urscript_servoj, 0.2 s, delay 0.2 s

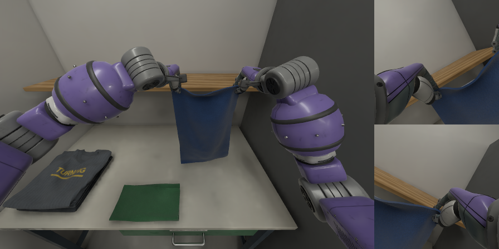R joints 57 28 -17 115 18 -83 32, 568 -196 1288, 59 8 -81, 81 -9 58, 0, tips 16 46 123, 24 56 126, 4 52 124, -12 49 122. L joints 89 33 -64 108 31 -73 65, 569 32 1292, 51 -20 -83, -84 9 -54, 0, tips 15 -41 123, 16 -57 125, 4 -53 124, -12 -49 122. Torso joints 539. Base. Head 0 34. Camera 93 0 1452, 83 0 -56, 0 -100 0
servoj([0.9996, 0.4919, -0.2919, 2.0100, 0.3221, -1.4556, 0.5663]) # right
rq_move(255) # right
set_thumb([0.016, 0.046, 0.123]) # right
set_index([0.024, 0.056, 0.126]) # right
set_middle([0.004, 0.052, 0.124]) # right
set_ring([-0.012, 0.049, 0.122]) # right
servoj([1.5604, 0.5776, -1.1140, 1.8848, 0.5488, -1.2662, 1.1301]) # left
rq_move(255) # left
set_thumb([0.015, -0.041, 0.123]) # left
set_index([0.016, -0.057, 0.125]) # left
set_middle([0.004, -0.053, 0.124]) # left
set_ring([-0.012, -0.049, 0.122]) # left
set_torso([0.539])
set_base([0.000, 0.000, 0.0000])
set_head([-0.0014, 0.5987])

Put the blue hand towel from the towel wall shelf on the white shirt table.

servoj([1.0391, 0.5201, -0.2535, 1.8522, 0.4116, -1.3844, 0.4870]) # right
set_thumb([0.019, 0.069, 0.110]) # right
set_index([0.020, 0.037, 0.117]) # right
set_middle([0.005, 0.047, 0.122]) # right
set_ring([-0.012, 0.050, 0.122]) # right
servoj([1.5830, 0.4555, -1.1380, 1.7225, 0.5276, -1.2316, 1.1087]) # left
set_thumb([0.019, -0.069, 0.109]) # left
set_index([0.020, -0.038, 0.117]) # left
set_middle([0.004, -0.047, 0.121]) # left
set_ring([-0.013, -0.049, 0.122]) # left
set_head([-0.0031, 0.5983])
